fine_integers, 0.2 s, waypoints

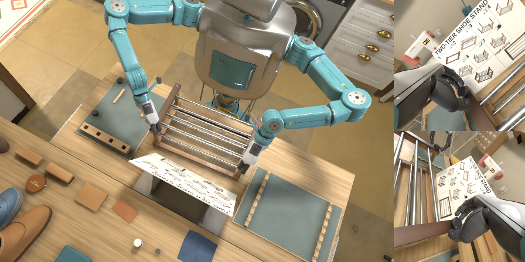R 510 -198 204, 0 0 -100, 71 71 0, 37, tips 15 21 124, 24 73 125, 6 72 126. L 511 202 206, 0 0 -100, -100 8 0, 36, tips 15 -21 124, 24 -73 126, 7 -73 125. Base. Camera 950 121 1271, -41 -12 -90, -39 92 5
51020,-19824,20431,-12023,-28970,5,3666,1526,2108,12405,2414,7307,12501,619,7242,12555,51098,20153,20647,21261,-23091,-19,3632,1487,-2131,12406,2404,-7266,12557,678,-7261,12494,0,0,0

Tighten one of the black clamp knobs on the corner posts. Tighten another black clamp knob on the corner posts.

51087,-19943,20420,-6667,-30640,20,3625,1458,2076,12410,2413,7315,12499,618,7250,12551,51134,20054,20664,25039,-18924,-25,3654,1507,-2162,12408,2403,-7273,12554,680,-7262,12496,1,2,0
